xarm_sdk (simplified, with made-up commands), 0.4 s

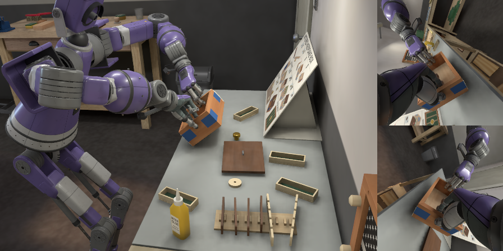R 504 -65 958, 59 10 -80, -9 99 6, 4, tips 16 38 124, 25 57 126, 6 57 126, -11 43 56. L 492 106 962, 60 2 -80, -5 100 -1, 4, tips 15 -37 124, 24 -56 126, 6 -56 125, -10 -42 56. Base. Camera 743 -1107 1507, -22 86 -46, 98 21 -6
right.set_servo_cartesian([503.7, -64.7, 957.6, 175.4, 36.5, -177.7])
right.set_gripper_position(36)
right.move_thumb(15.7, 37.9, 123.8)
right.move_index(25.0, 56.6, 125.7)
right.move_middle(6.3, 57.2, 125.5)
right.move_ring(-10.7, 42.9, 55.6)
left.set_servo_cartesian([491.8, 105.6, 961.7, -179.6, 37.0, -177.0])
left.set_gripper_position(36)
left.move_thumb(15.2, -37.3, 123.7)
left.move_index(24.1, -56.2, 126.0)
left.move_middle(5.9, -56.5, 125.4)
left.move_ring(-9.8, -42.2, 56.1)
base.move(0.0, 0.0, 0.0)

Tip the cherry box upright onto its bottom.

right.set_servo_cartesian([507.7, -70.2, 951.7, 176.3, 20.3, -178.6])
right.set_gripper_position(0)
right.move_thumb(18.3, 63.3, 112.2)
right.move_index(21.1, 41.0, 119.5)
right.move_middle(5.5, 43.6, 118.6)
right.move_ring(-10.2, 42.5, 55.8)
left.set_servo_cartesian([499.8, 102.7, 955.3, -179.3, 20.2, -178.1])
left.set_gripper_position(0)
left.move_thumb(18.1, -62.6, 112.5)
left.move_index(20.8, -40.1, 119.2)
left.move_middle(5.1, -42.5, 118.3)
left.move_ring(-9.8, -41.9, 56.7)
